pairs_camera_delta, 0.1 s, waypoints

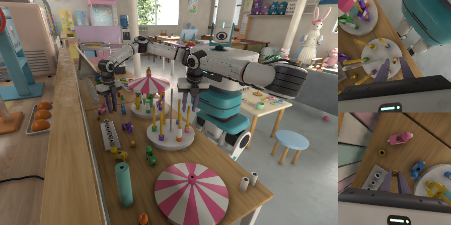R -330 -13 1017, -3 87 48, 64 -36 68, 20. L 96 -18 842, -5 71 70, 100 -2 8, 36. Base. Camera 549, 2 -88 -48

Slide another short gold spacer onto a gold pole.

R: position x=+65 y=-35 z=-37 rotation rx=-0.1 ry=-0.2 rz=+0.0 grip=-20 | L: position x=+11 y=-34 z=-40 rotation rx=-0.3 ry=-0.3 rz=-0.3 grip=+11 | base forward=+0 left=+0 turn_left=+0.0
